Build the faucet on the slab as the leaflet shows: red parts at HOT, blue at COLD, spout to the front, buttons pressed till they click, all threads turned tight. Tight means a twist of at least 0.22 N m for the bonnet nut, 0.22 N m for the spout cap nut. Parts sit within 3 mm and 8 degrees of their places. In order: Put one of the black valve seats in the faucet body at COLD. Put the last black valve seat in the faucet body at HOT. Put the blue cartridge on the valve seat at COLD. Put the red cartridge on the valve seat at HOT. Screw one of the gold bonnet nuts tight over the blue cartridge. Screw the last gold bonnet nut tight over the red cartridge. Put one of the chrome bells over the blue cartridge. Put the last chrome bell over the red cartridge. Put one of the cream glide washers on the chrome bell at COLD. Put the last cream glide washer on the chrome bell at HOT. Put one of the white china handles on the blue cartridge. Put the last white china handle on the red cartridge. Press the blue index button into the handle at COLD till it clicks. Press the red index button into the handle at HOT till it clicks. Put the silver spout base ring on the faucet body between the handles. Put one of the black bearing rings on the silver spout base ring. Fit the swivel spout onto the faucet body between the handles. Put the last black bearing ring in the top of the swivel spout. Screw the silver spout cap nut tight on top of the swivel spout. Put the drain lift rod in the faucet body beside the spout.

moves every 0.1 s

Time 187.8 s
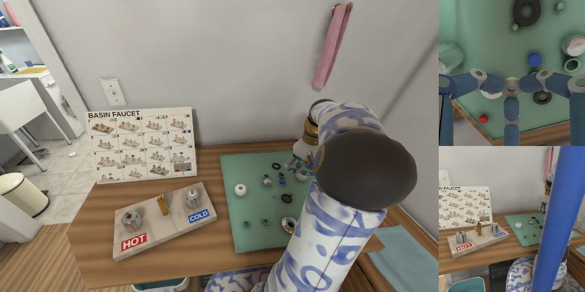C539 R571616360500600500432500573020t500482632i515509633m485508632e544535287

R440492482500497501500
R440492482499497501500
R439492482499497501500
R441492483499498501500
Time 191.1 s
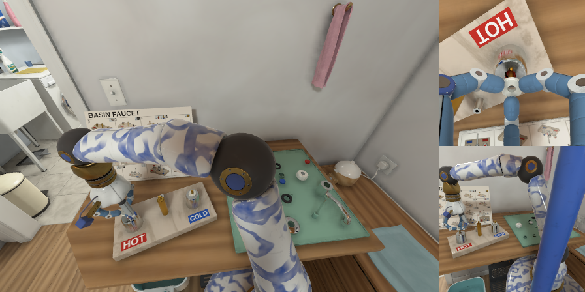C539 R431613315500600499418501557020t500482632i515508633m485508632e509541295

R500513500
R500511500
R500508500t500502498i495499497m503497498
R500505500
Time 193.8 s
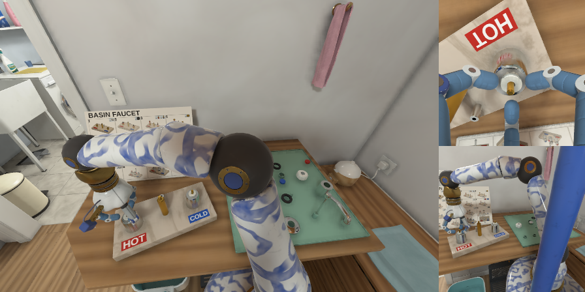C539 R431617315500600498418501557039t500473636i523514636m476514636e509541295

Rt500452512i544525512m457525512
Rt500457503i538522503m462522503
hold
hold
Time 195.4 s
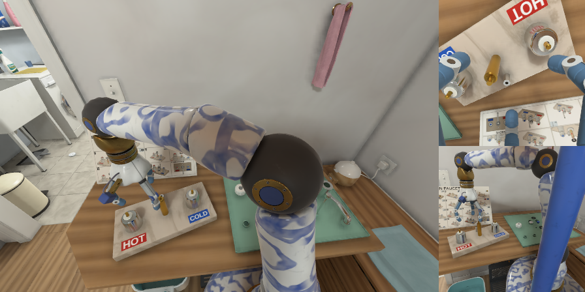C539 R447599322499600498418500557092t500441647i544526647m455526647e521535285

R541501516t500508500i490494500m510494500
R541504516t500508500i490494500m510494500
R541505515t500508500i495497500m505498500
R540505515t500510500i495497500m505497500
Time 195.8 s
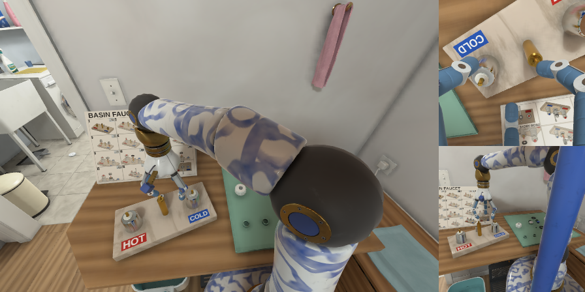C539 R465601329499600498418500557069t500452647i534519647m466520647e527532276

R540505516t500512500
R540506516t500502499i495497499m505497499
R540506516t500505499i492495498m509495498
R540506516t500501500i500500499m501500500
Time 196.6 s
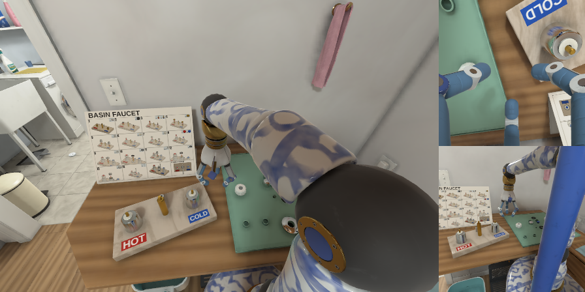C539 R499606343498600498418499557054t500464646i530517646m470517647e531531269

R538511515
R537514515
R533517513
R527519510
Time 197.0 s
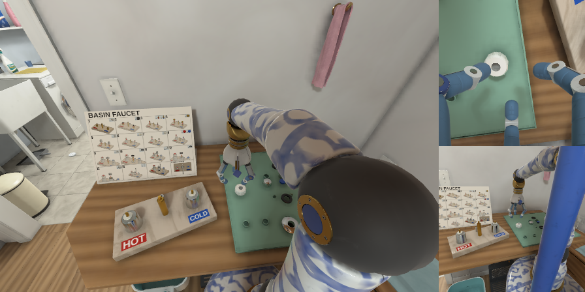C539 R515612349498600498418499557056t500464646i531518647m469518647e532532272

R518520507
R510519504
R505515502500500499500
R502510500
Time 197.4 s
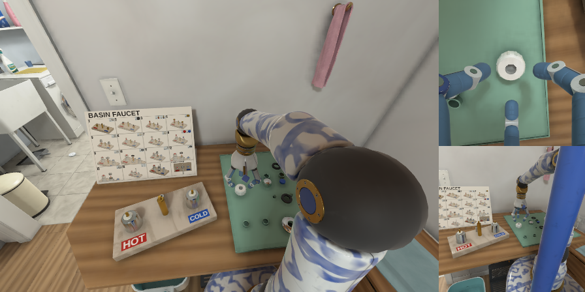C539 R520620351499600498418500557056t500464646i531518647m469518647e534532276

R500505500
hold
hold
hold
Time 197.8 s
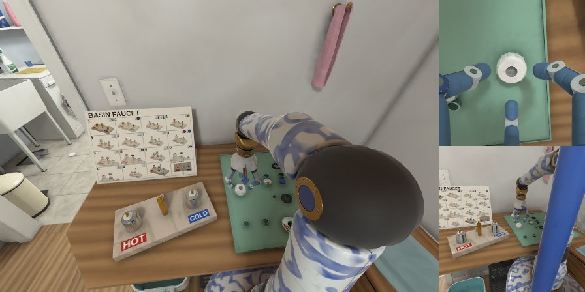C539 R520622351499600498418500557056t500464646i531518647m469518647e534532276

R500507499
R500515499
R500518499
R500518500
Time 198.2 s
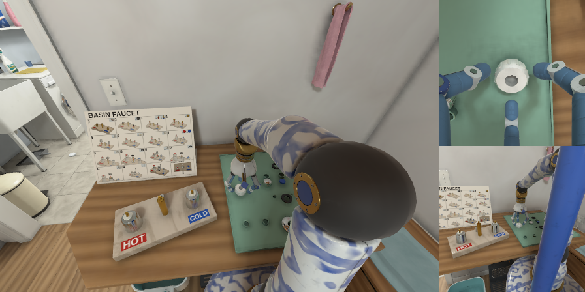C539 R520628351499600498418500557056t500464646i531518647m469518647e534532278

R500514500
R500509500
R500505499
hold
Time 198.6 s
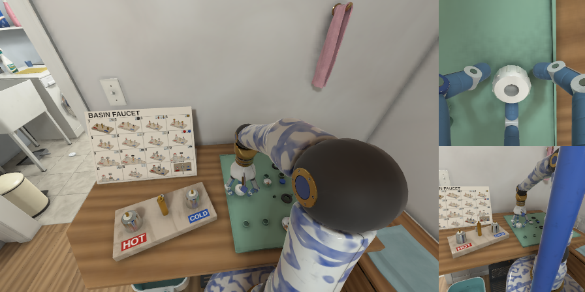C539 R520632351499600498418500557056t500464646i531518647m469518647e534533280

hold
Rt500502500i498499500m503499500
Rt500504500i496497500m505497500
Rt500504500
Rt500504500i496497500m505497500
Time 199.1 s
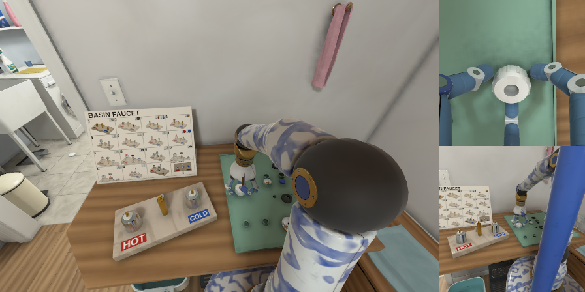C539 R520632351499600498418500557048t500468646i528516647m473516647e534533280

Rt500504500i496498500m505497500
Rt500504501i496498500m501500500
Rt500504500i496498500
Rt500501500i499500500m502499499
Rt500505498i492496497m511494496
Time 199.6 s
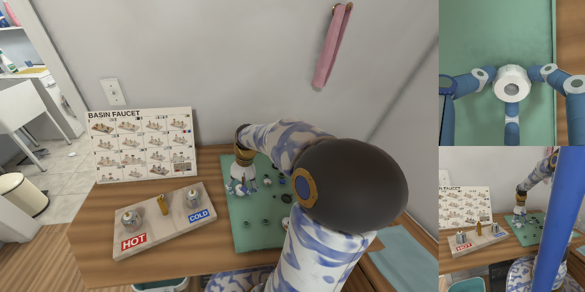C539 R520632351499600498418500557042t500472647i525514647m475515647e534533280

Rt500510496i486492494m516491494
Rt500511496
hold
Ri486492494
Rm514492494
Rt500511496i485492494
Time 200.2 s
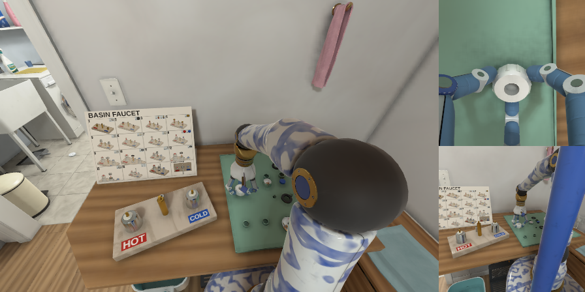C539 R520632351499600498418500557039t500472646i524513646m477513646e534533280

R500498500m515491494
R499492500i484492493
R495485499t500512495m516491493
R484478495i484491493
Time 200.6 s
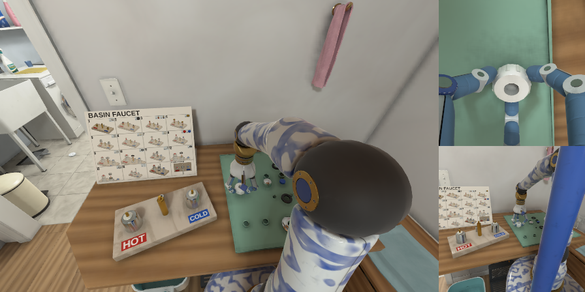C539 R519628351499600498418500557038t500473646i524513646m477513647e534532278

R472472491t500513495i483490492m517490492
R463469488t500514495i481489491m519489491
R458469486
R455470485
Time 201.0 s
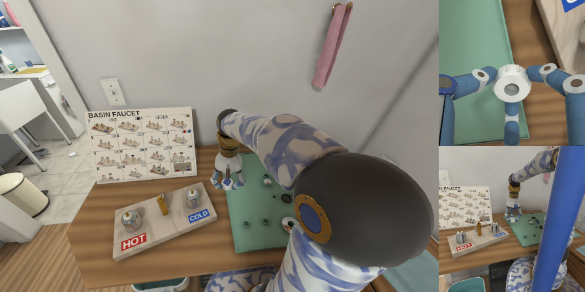C539 R505616346500600499418501557038t500473646i524513646m477513646e531532272

R454471485
R455473485
R457477486
R462485488
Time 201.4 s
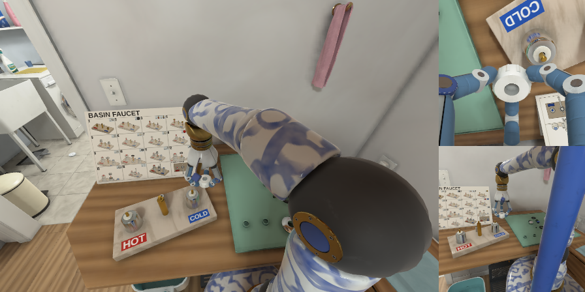C539 R486604339500600499418501557038t500473646i524513646m477513646e530532272

R469494491
R482503495
R493509498
R498507499
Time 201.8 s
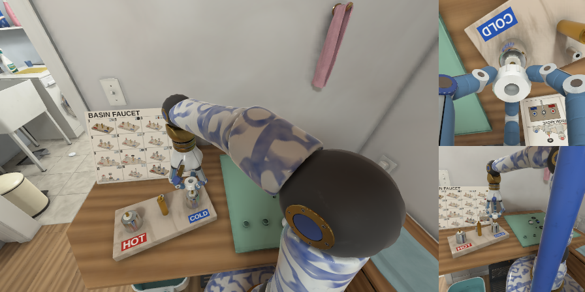C539 R477604336500600498418501557038t500473646i524513646m477513646e528532275

R500503499
hold
hold
R500504501
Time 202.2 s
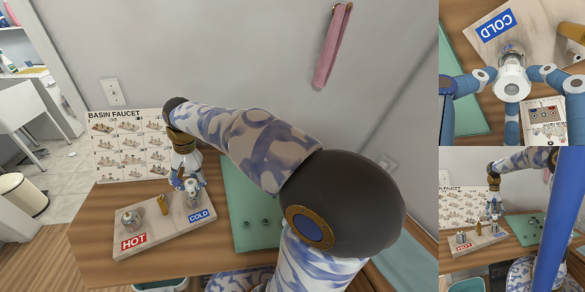C539 R477605336500600498418501557038t500473646i524513646m477513646e528532275

R500508501
R500510501
R500511500
R500510500
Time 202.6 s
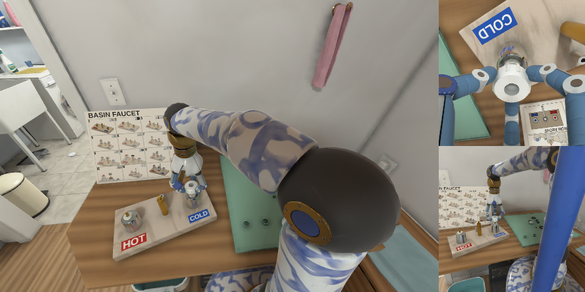C539 R477609336500600498418501557038t500473646i524513646m477513646e528532276

R500507500
R500504500
hold
hold
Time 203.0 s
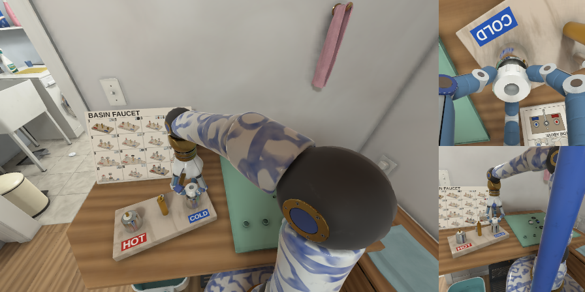C539 R477612336500600498418501557038t500473646i524513646m477513646e528532276

hold
Rt500507497i490495496m510495496
Rt500501500i499500500m501500500
Rt500499500i501500500m499500500
Rt500499500i501501500m499501500
Rt500498500i501501500m498501500
Rt500498500i502501500m498501500
Rt500495500i504503500m495503500
Rt500497500m496502500
Ri502502500
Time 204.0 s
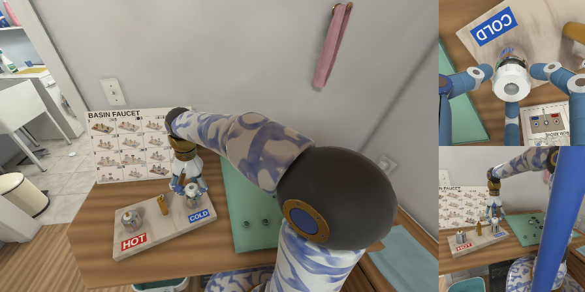C539 R477612336500600498418501557050t500467647i529516647m471516647e528532276

hold
hold
hold
R500491500
R502481500
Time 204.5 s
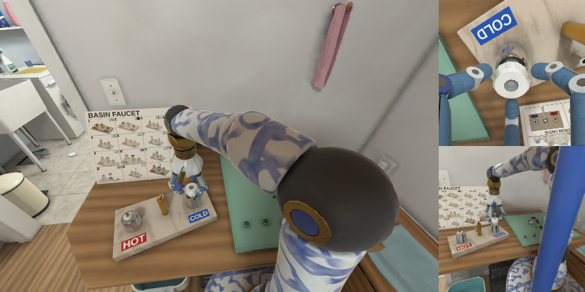C539 R477609336500600498418501557052t500466647i529517647m470517647e528532276

R509474502500502500500
R518471505500504500500t500498500i502501500m498501500
R533477510500506500500
R548487514500507500500t500498500
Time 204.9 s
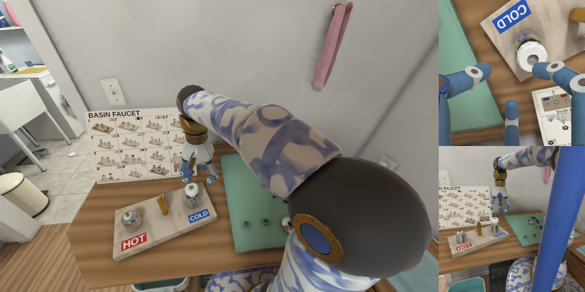C539 R487599340499600498422500562055t500465647i531517647m469518647e530532271

R556497517500509500500
R558503517500510499500
R559508517500510499500
R558510517500511499500
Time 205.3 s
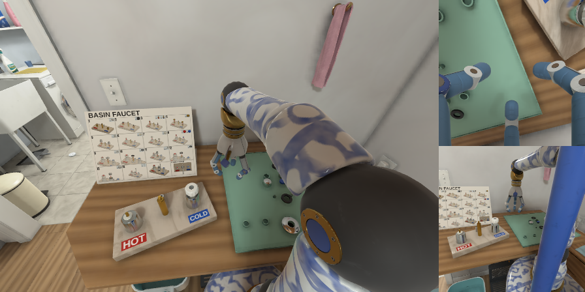C539 R509600347498600499430500571056t500464647i531518647m469518647e532531269

R558511518500512499500
R558510518500512499500
R558510518500511499500
R558511517500511499500
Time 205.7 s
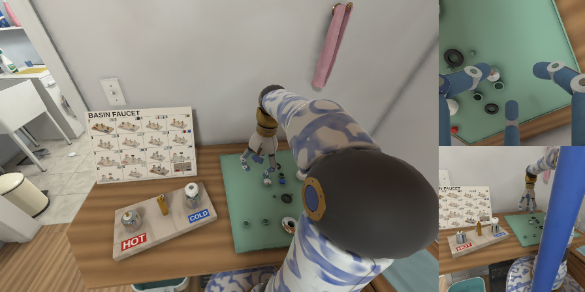C539 R534604355498600498443500582056t500464647i531518647m469518647e535532274

R559511517501512499500
R558510518501512499500
R558511518500511499500e519506525
R558512518500510499500e523508526
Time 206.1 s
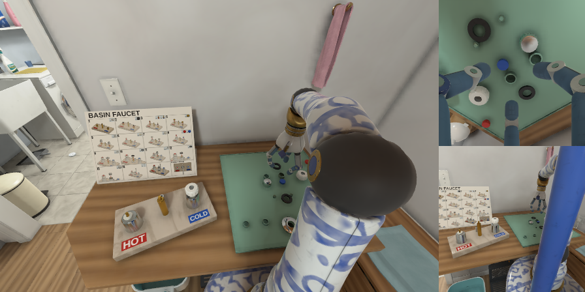C539 R559609362498600499458500591056t500464647i531518647m469518647e541534285

R558513517501510499500
R555515517501509499500
R547518515500507499500
R537520512500505499500
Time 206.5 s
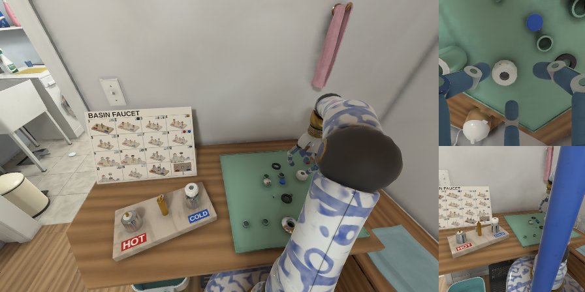C539 R582616370497600499470500595056t500464647i531518647m469518647e551539296

R522519507501503499500
R509516504501502499500
R502509501
R500503501
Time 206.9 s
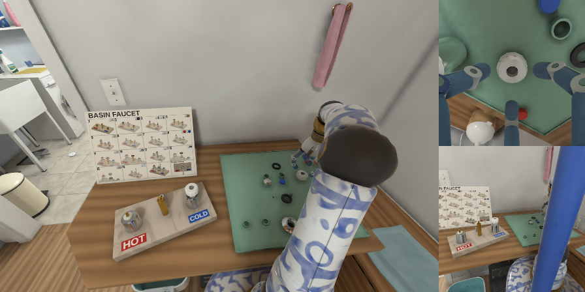C539 R588622372498600499474500597056t500464647i531518647m469518647e554542300

hold
hold
R499507500
R498515499
